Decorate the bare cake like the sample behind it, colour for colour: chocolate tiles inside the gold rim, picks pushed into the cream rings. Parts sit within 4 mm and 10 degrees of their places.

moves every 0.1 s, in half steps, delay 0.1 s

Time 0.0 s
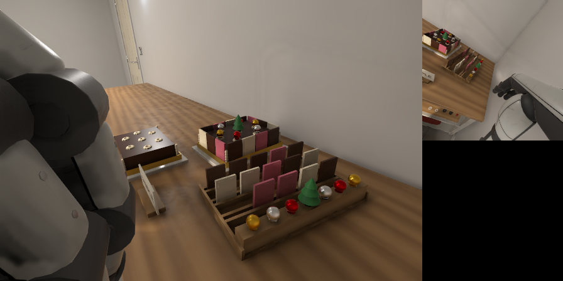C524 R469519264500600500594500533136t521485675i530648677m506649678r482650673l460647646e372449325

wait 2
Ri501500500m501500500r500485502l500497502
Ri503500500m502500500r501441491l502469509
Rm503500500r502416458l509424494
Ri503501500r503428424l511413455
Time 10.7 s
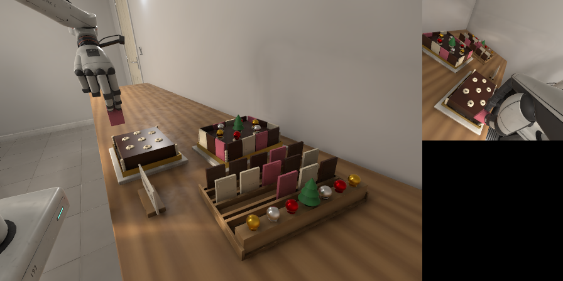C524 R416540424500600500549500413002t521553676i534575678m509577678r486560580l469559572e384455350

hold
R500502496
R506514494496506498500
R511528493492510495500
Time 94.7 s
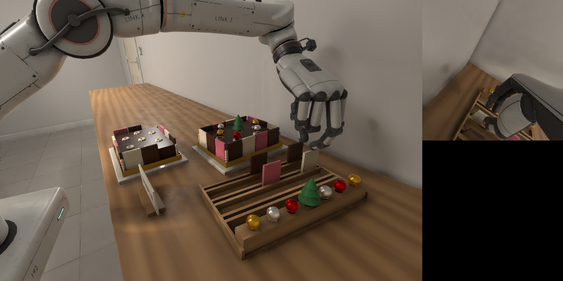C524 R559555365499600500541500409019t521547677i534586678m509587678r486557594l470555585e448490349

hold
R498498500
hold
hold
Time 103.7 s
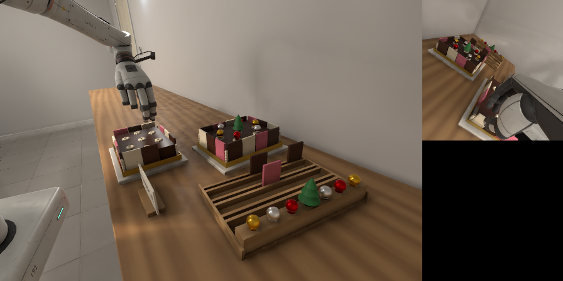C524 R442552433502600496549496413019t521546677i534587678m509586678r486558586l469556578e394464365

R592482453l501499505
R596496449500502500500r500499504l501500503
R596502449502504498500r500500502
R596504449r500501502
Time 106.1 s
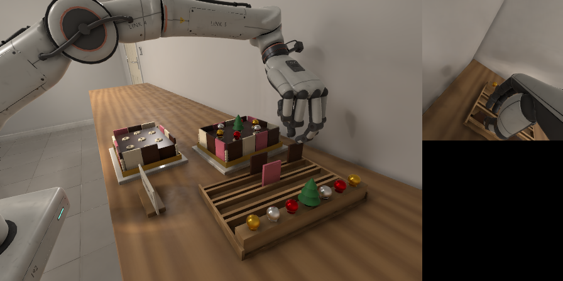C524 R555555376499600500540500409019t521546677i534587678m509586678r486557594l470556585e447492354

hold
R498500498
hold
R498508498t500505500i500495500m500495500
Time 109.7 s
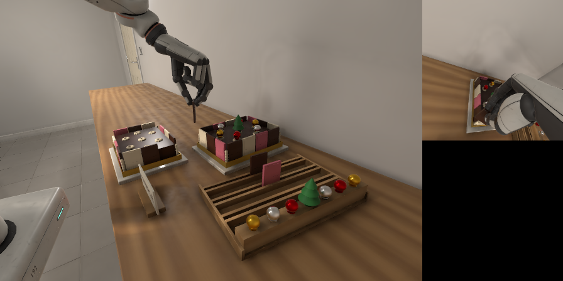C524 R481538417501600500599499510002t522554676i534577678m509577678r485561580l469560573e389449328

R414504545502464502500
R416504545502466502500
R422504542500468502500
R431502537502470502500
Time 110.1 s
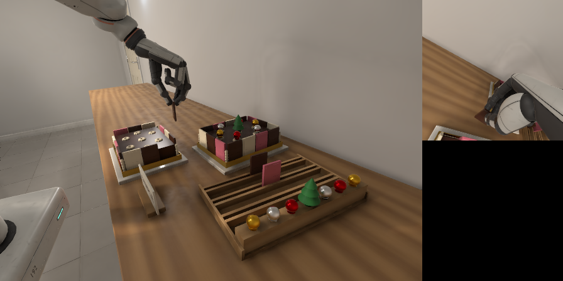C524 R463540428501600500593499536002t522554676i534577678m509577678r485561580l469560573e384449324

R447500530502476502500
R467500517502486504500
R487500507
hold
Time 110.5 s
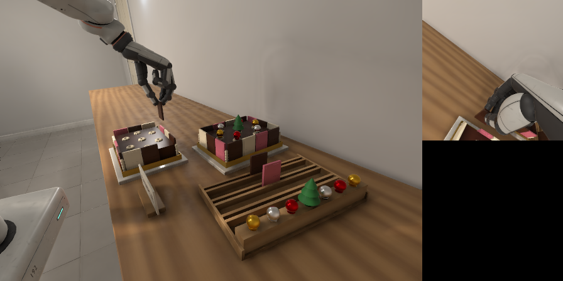C524 R453540433501600500587500550002t522554676i534577678m509577678r485561580l469560573e383449323

R502498498
hold
R494504498
R482518499502498500500
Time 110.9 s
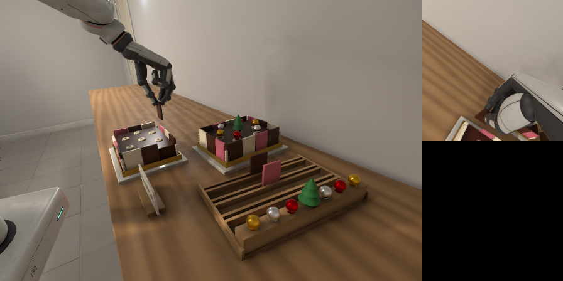C524 R452541434500600500587500550002t522554676i534577678m509577678r485561580l469560573e383449323

R480524498
R490520495
R503512492
R505512488
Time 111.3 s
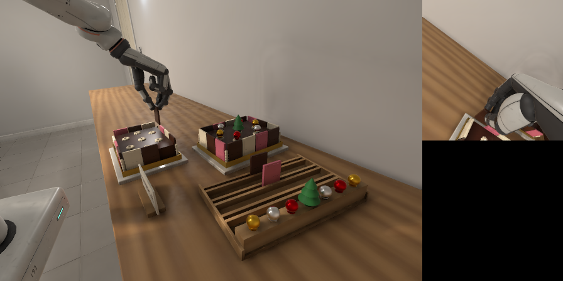C524 R449545434500600501586500551002t522554676i534577678m509577678r485561580l469560573e383449323

R505518490
R502528494
R498538496
R494544498
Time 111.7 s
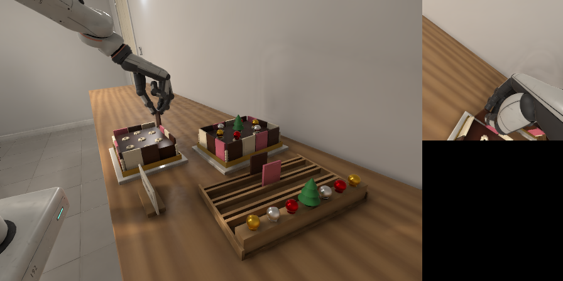C524 R450550432499600501586500551002t522554676i534577678m509577678r485561580l469560573e384449324

R494540498
R496532498
R498522498
R500514498
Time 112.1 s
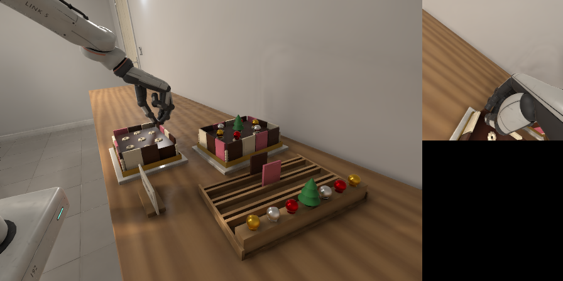C524 R449558432499600501586500551002t522554676i534577678m509577678r485561580l469560573e385449327

R500506498
hold
hold
hold
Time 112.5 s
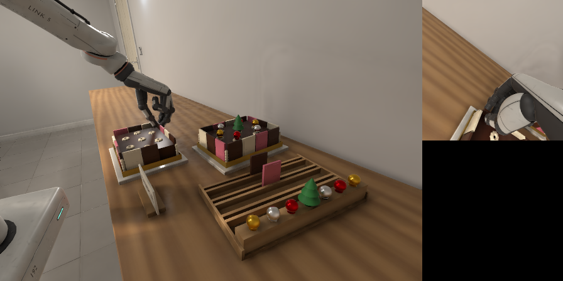C524 R449561432499600501586500551002t522554676i534577678m509577678r485561580l469560573e385449328

R500500498t501504499i499497499m500498499
R500502498t501500500i500499500m500499500
R500502498t500499500i500501500m500501500
Rt500499500i500502500m500502500
Rt500498500i500503500m500503500
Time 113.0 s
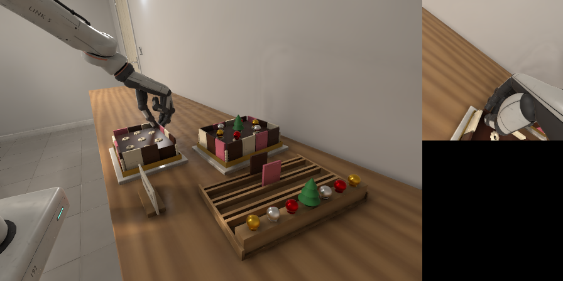C524 R449561432500600501586500551004t522552677i534578678m509578678r485561580l469560573e385449328

R500494498t500497500i500503500m500503500
R500476498500502500500t500494500i500508500m500507500r500498505l501497503
R502454494500506500500i500506500l500498504
R518442481500518500500m500505500r500498510l501497508
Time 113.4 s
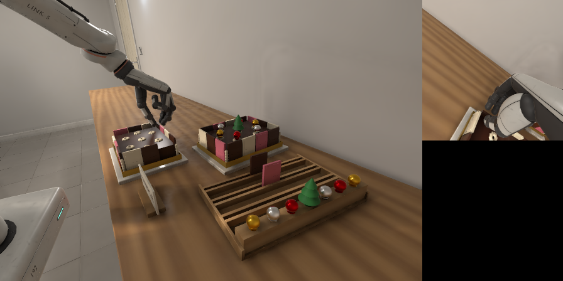C524 R450556432500600501587500549017t521547677i534585678m509585678r485559583l469557575e384449326

R535442465500530500500r500499507l501499505
R552456450500534500500r500500505
R561476443498534500500r500500503l501500502
R565492439498536500500r500500503l501500502
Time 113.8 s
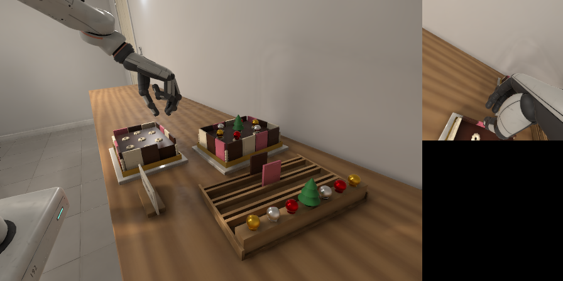C524 R458547424500600502595500530019t521546677i534586678m509587678r485558590l469556580e383449323

R565500437498536500500l500500502
R563502437498536500500r500499502l500500502
R565502437498536498500
R565504437498536498500l501500502
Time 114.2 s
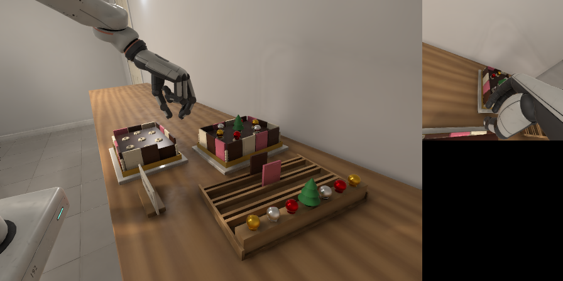C524 R472547411499600502600501503019t522546677i534586678m509587678r486558593l469556583e385449323

R563506437498534498500l501499501
R565504437498536498500
R565504437496536500500
R565504437496536500500
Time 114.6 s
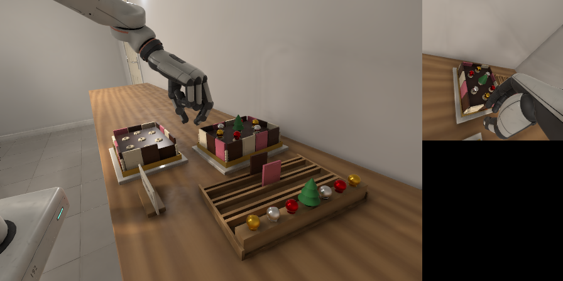C524 R486548397500600502597501476019t522546677i534586678m509587678r486557594l470555584e388449326

R565504437498536498500
R563504437498534498500
R565504435498536500500
R563504437498536500500
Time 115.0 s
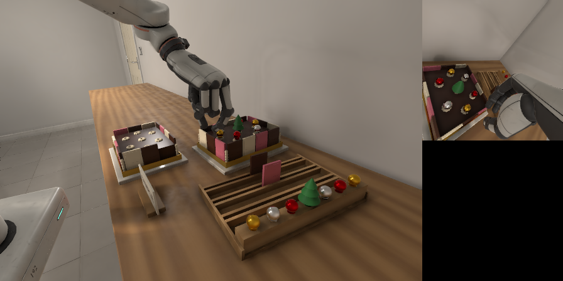C524 R500549384499600501587501451019t522546677i534586678m509587678r486557594l470555584e395451330

R565506437498536498500
R563504439498534498500
R563504437498534500500
R563504437498536500500
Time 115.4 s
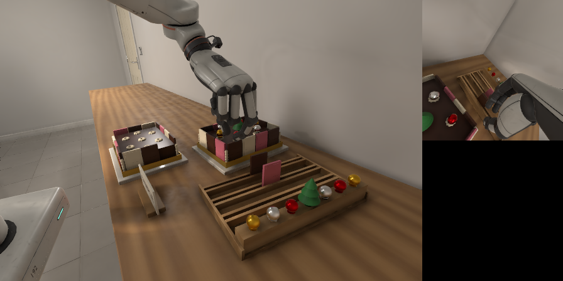C524 R514549371499600501571501430019t522546677i534586678m509587678r486557594l470555584e405454334

R563506437498536498500
R561510439498534498500
R555516444498530500500
R539522459498524500500
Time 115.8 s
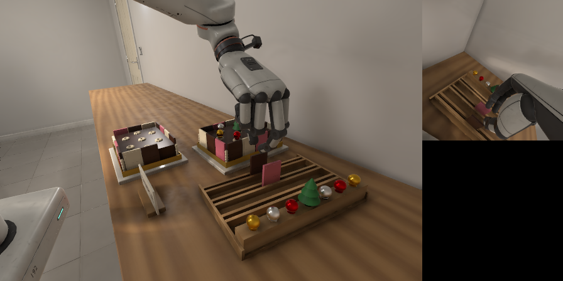C524 R528551357499600501550501413019t522546677i534586678m509587678r486557594l470555584e418459337

R524524476498518498500
R509516489498510498500
hold
hold
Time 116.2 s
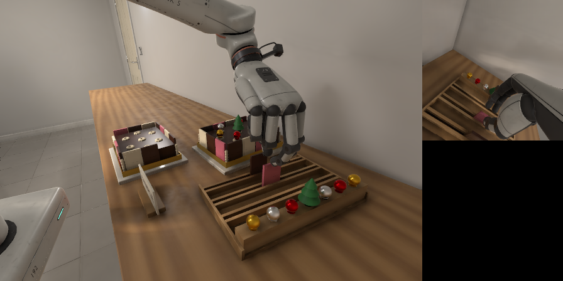C524 R533556353499600500539501408019t522546677i534586678m509587678r486557594l470555584e426464338

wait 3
R498498500
hold
R498498500
hold
hold
R496514498t500505500i500494500m500495500
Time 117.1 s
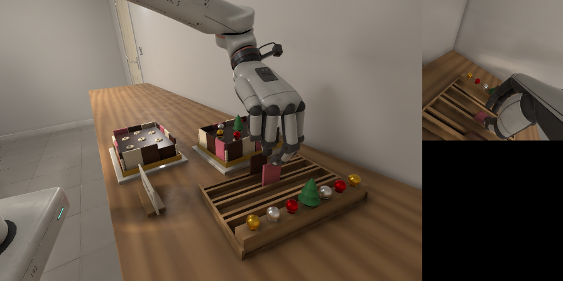C524 R533556353500600500540500408019t522546677i534586678m509587678r486557594l470555584e426464338

R496528498
R498528500t500505500i500493500m500494500
R498516500t500505500i500493500m500494500
R498506498t500504500i500493500m500494500
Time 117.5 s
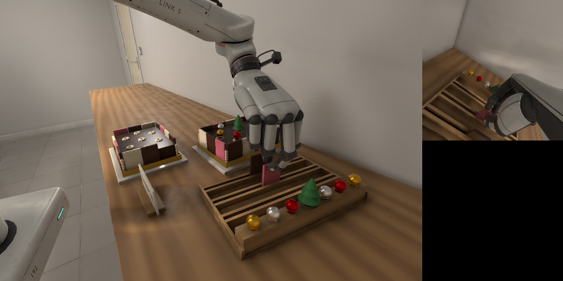C524 R533560353500600500540500408009t522551677i534581679m509582678r486557594l470555584e427465339

Rt500505500m500494500
Rt500502499i499497499m500499499
Rt500506498i499496498m499499498r500500499l501501499
Rt501510496i498495497m499497497r500500496l501501496
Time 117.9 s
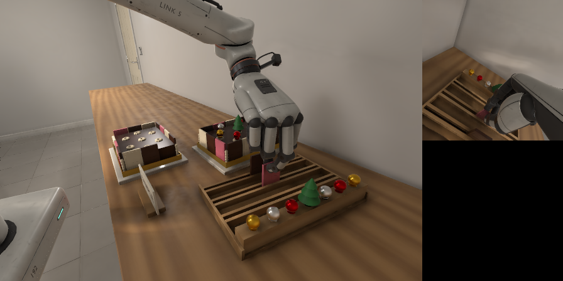C524 R533561353500600500540500408003t522552678i534576679m509577679r486557594l470555584e427465339

R498494500t501512496i498494497
R498470500r500500496l501501496
R498440500t501510497r500500496l501501496
R494414502500498500500m500496498r500501496
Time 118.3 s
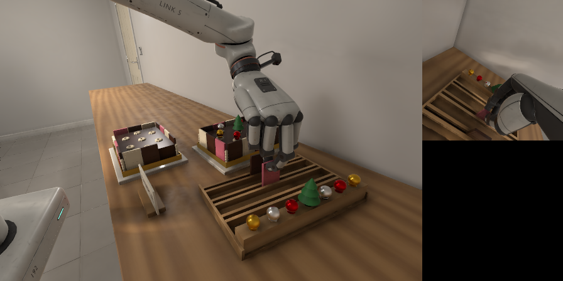C524 R533557353500600500540500408002t521554676i534576678m509578677r486557589l470557580e425464338

R483404507500496500500r500501496l500501497
R456422521500496500500r500501496l500501497
R427446534500496500500
R410476543500496500500r500501496l500501497
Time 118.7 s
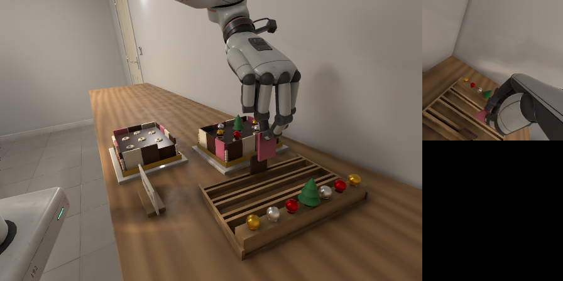C524 R528541355500600500542500409002t521554676i534576678m509578677r486558585l470558576e419460337

R406494547500496502500
R404502549500496502500
R404504547500496502500r499502498l500501499
R402506546
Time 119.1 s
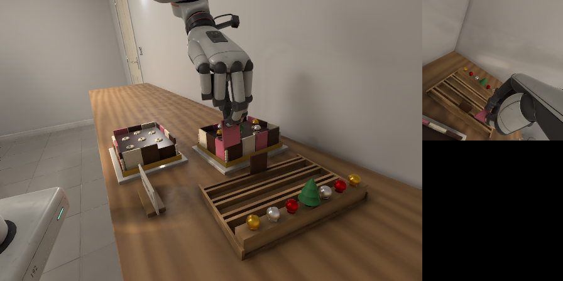C524 R506538367501600500545500411002t521554676i534576678m509578677r486559581l469559573e403453334

R404506547500496502500
R404506547
R406504545502496504500
R410504545502496504500
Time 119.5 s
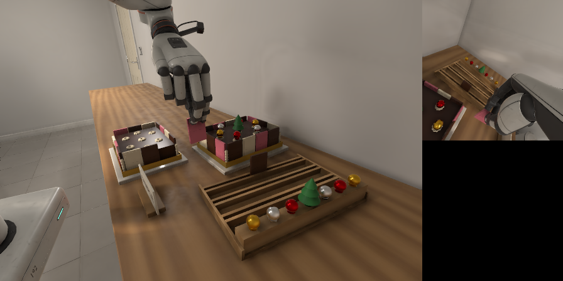C524 R487539376502600499547499412002t521554676i534576678m509578677r485560580l469560573e396451332

R416504542
R433504531500498502500
R452504522
R473502510502498504500
